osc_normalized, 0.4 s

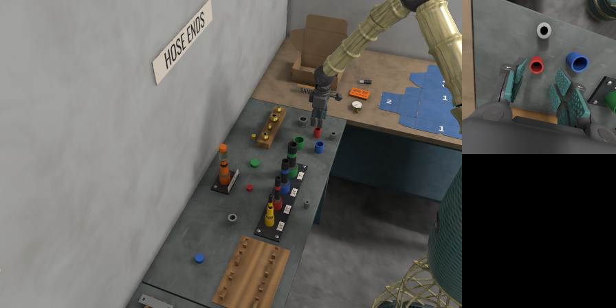R 589 -631 106, -1 2 -100, 15 99 1, 52. Base. Camera 556 838 1388, 20 -66 -72, -97 -25 -4

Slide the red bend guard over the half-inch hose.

[-0.006, -0.025, -0.017, 0.000, 0.000, 0.000, 0.07, 0.000, 0.000, 0.000]
